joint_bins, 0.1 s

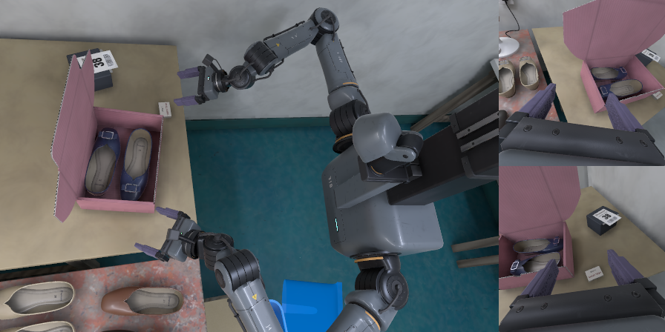R joints 115 84 -110 128 -49 -35 -55, 547 -395 201, 84 -7 -54, -9 -100 0, 92. L joints 97 41 -85 110 -54 -27 -56, 620 63 240, 73 -38 -57, -46 -89 0, 94. Torso joints 295. Base. Camera 623 245 1173, -27 -35 -90, -96 6 26

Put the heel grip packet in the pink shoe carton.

128 128 128 127 128 129 127 250 128 127 128 127 128 128 128 255 128 127 129 128
